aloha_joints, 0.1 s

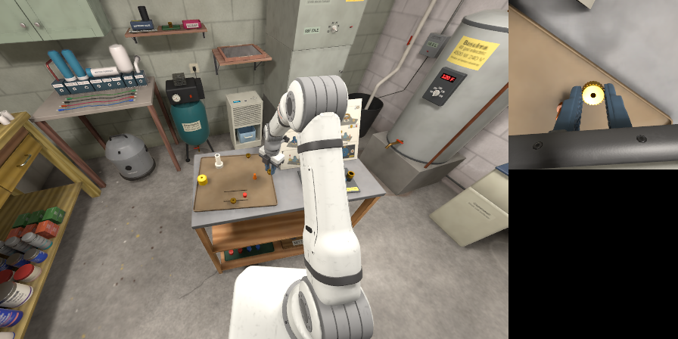R joints -12 40 100 0 40 -127, 605 113 70, 1 0 -100, -65 -76 0, 25. Torso joints 500. Base. Camera 3 155 730, 67 4 -74, 6 -100 0
[-0.205, 0.700, 1.739, -0.004, 0.695, -2.224, 0.22, 0.500, 0.000, 0.000, 0.000]

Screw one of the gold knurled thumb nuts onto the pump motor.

[-0.124, 0.625, 1.814, -0.006, 0.697, -2.304, 0.18, 0.500, 0.000, 0.000, 0.000]
